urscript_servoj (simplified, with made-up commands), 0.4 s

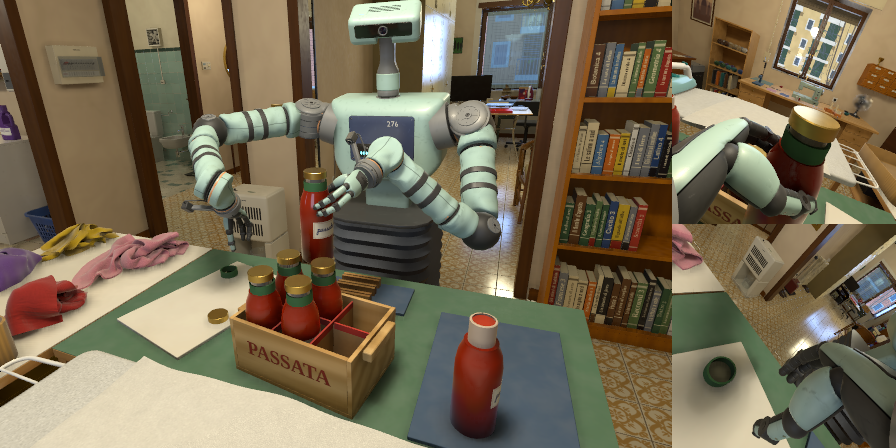R joints 78 60 -82 88 -116 131 -13, 421 -278 123, 0 2 -100, -99 -15 0, 55, tips 12 6 105, 18 73 105, 3 73 105. L joints 42 19 -34 125 31 -96 141, 500 -11 281, 45 -79 -42, -87 -49 0, 58, tips 14 -4 104, 17 -74 106, 2 -76 106. Torso joints 282. Base. Camera 1214 334 534, -86 -37 -36, -38 92 -3
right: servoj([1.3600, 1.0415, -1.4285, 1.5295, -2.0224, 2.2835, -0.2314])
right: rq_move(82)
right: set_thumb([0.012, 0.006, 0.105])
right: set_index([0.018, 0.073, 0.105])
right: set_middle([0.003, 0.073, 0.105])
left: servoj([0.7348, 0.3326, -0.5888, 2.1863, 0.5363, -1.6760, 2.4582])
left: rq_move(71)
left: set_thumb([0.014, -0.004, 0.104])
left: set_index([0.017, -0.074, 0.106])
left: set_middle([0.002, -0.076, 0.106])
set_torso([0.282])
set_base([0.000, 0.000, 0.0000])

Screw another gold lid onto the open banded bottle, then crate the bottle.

right: servoj([1.3635, 1.1162, -1.6178, 1.6634, -2.2047, 2.1472, -0.5643])
right: rq_move(81)
right: set_index([0.018, 0.072, 0.105])
right: set_middle([0.003, 0.074, 0.105])
left: servoj([0.8267, 0.4918, -0.3536, 2.1360, 0.8209, -1.6469, 2.3428])
left: rq_move(117)
left: set_thumb([0.018, -0.042, 0.095])
left: set_index([0.017, -0.049, 0.103])
left: set_middle([0.003, -0.062, 0.104])
set_base([0.000, 0.000, 0.0002])
